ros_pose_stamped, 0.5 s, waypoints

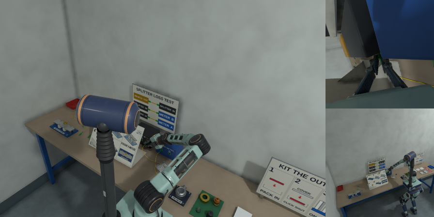R 559 374 861, 18 72 -67, -2 -67 -74, 11. Base. Camera -496 -318 1977, 74 41 -53, 52 -85 8
pose: {position: {x: 0.5586, y: 0.3738, z: 0.8614}, orientation: {x: -0.912, y: 0.044, z: -0.081, w: 0.401}}
gripper: {position: 0.0107}
base: {forward: 0.0000, left: 0.0000, turn_left: 0.000}

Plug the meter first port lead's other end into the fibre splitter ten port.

pose: {position: {x: 0.5756, y: 0.3734, z: 0.8619}, orientation: {x: -0.912, y: 0.048, z: -0.079, w: 0.400}}
gripper: {position: 0.0000}
base: {forward: -0.0002, left: -0.0001, turn_left: 0.000}
